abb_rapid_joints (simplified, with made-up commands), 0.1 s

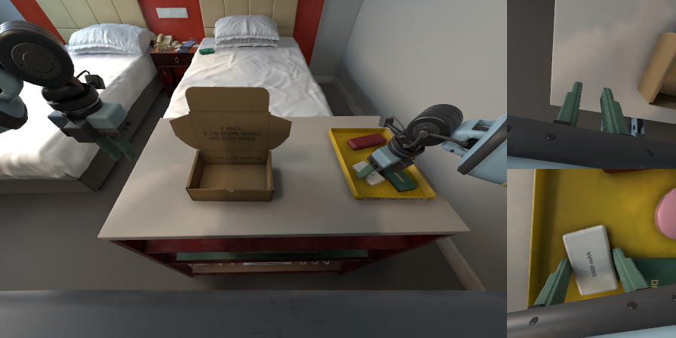R joints 114 64 -94 101 -96 72 -167, 535 -367 839, 16 7 -98, 40 -92 0, 57. L joints 121 59 -80 108 95 -101 49, 483 310 973, 0 -1 -100, -2 -100 1, 26. Torso joints 378. Base. Head 0 52. Camera 200 0 1274, 62 0 -78, 0 -100 0
T_ROB_R: MoveAbsJ [114.0,64.3,-94.5,100.5,-96.3,71.6,-166.6], v10, fine, tool0;
T_ROB_R: g_MoveTo 56.9;
T_ROB_L: MoveAbsJ [121.2,59.0,-80.1,108.1,95.1,-100.6,48.8], v10, fine, tool0;
T_ROB_L: g_MoveTo 26.2;
Set_torso [378.5];
Set_base [0.0,0.0,0.0];
Set_head [0.0,51.6];

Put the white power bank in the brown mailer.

T_ROB_R: g_MoveTo 46.7;
Set_base [0.0,-0.1,0.0];
Set_head [0.1,51.5];
